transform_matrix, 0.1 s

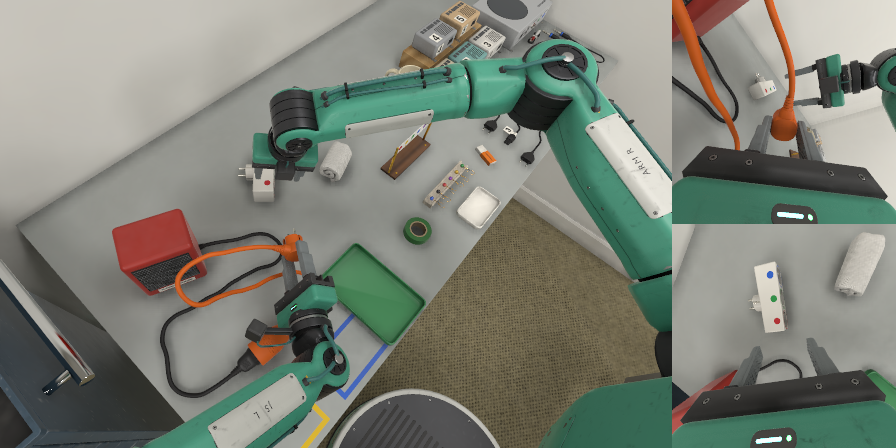R 737 -177 136, 27 -5 -96, -67 -73 -15, 66. L 590 -75 134, 80 -58 -15, -23 -53 81, 36. Camera 399 126 764, 25 -42 -87, -74 -66 10
right matrix: 0.692 -0.669 0.271 0.737 -0.684 -0.727 -0.049 -0.177 0.230 -0.152 -0.961 0.136; gripper: 0.066
left matrix: 0.550 -0.229 0.803 0.590 0.620 -0.533 -0.576 -0.075 0.560 0.815 -0.151 0.134; gripper: 0.036

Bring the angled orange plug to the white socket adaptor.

right matrix: 0.648 -0.679 0.345 0.783 -0.643 -0.730 -0.230 -0.198 0.408 -0.073 -0.910 0.111
left matrix: 0.438 -0.316 0.841 0.571 0.526 -0.669 -0.525 -0.067 0.729 0.672 -0.128 0.141; gripper: 0.026
